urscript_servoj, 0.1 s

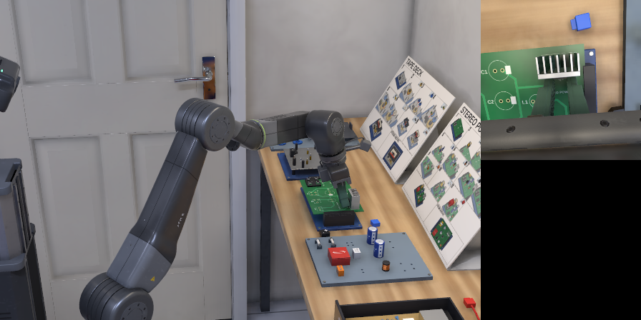R joints -40 45 52 -10 70 -137, 638 364 859, 26 0 -97, -1 -100 0, 15. Torso joints 249. Base. Camera 201 -1219 1728, 9 90 -42, 99 -11 -1
servoj([-0.6981, 0.7936, 0.9135, -0.1697, 1.2252, -2.3936])
rq_move(221)
set_torso([0.249])
set_base([0.000, 0.000, 0.0000])

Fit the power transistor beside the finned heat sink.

servoj([-0.6985, 0.7937, 0.9167, -0.1694, 1.2235, -2.3929])
rq_move(186)
set_base([0.000, 0.000, 0.0001])
